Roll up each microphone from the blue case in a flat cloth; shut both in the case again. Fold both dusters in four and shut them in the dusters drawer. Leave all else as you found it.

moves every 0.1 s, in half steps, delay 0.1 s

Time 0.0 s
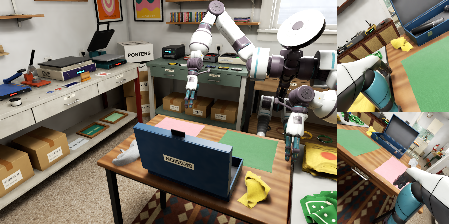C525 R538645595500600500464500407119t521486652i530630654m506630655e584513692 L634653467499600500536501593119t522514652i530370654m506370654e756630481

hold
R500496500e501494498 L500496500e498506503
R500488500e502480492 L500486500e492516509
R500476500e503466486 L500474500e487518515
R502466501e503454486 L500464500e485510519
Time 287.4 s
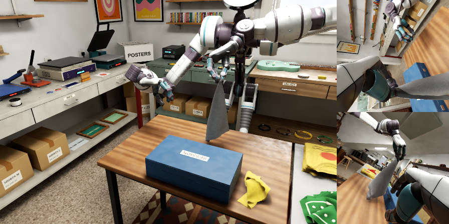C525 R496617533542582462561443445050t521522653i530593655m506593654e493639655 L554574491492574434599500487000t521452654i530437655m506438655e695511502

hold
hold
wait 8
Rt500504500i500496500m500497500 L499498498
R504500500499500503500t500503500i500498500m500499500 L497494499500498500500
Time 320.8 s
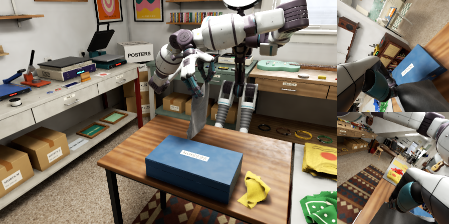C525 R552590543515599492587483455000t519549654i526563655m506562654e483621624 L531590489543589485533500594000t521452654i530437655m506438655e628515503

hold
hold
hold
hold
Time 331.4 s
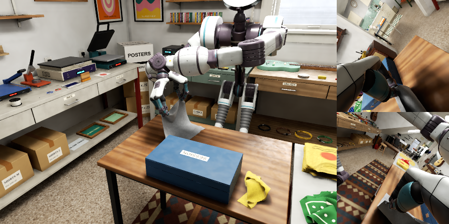C525 R519625566513599494588485454000t519549654i526563655m506562654e480625676 L492625515533593486541500591000t521452654i530437655m506438655e595554514

R480516513 L479520511501502502500e488540515
R485512510 L485514510e492532511
R489508506 L489506506e495524507
Le499518503
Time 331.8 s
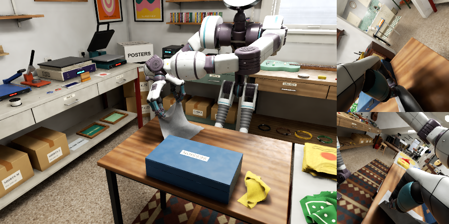C525 R515628568513599494588485454000t519549654i526563655m506562654e481625680 L488628517532594486542499591000t521452654i530437655m506438655e593562517

hold
hold
hold
hold
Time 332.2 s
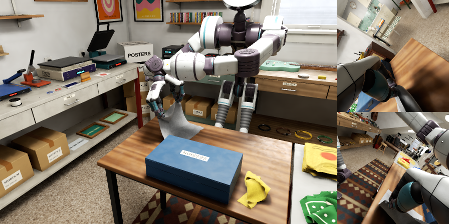C525 R514629568513599494588486454000t519549654i526563655m506562654e480625681 L487629517531594486542500591000t521452654i530437655m506438655e593565518

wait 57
L498500501
R496502502 L496502502
R493502504 L495502503501500502500
R488506506 L491506505502502504500
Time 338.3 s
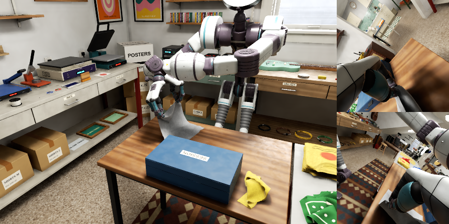C525 R514629568513599494588486454000t519549654i526563655m506562654e480625681 L487629518531594486542500591000t521452654i530437655m506438655e592565518

R482508509 L486508507503502505500
R477510512499500503500 L480512510503502505500
R472510515 L479512511501502506500
R471512517 L479514511501502506500
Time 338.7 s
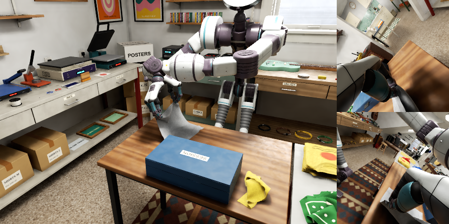C525 R510631570512599493588486454000t519549654i526563655m506562654e480624684 L484631519528595487543500590000t521452654i530437655m506438655e592566519

R472512516 L477514512504502507500
R472512515 L477514512504502507500
R472512515 L477512512504502507500
R472514515e506498515 L477514512501502506500
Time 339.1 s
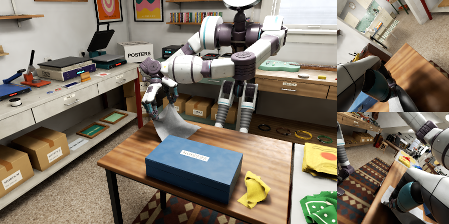C525 R504633573512599493588486454000t519549654i526563655m506562654e480622688 L479634522524596488545500589000t521452654i530437655m506438655e590569521

R472512515e505500513 L477512512501502506500
R472510515 L477512512
R472512516 L477512512502502504500e484500513
R472510515 L475508513e480498517
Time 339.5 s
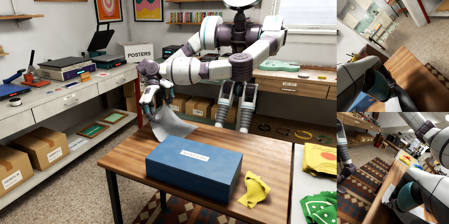C525 R498635576512599493588486454000t519549654i526563655m506562654e481622691 L474636524521597489546500589000t521452654i530437655m506438655e588571523

R472510515 L475508513
R472510516 L474510516
R470510516 L473508514
R470510516 L475508513
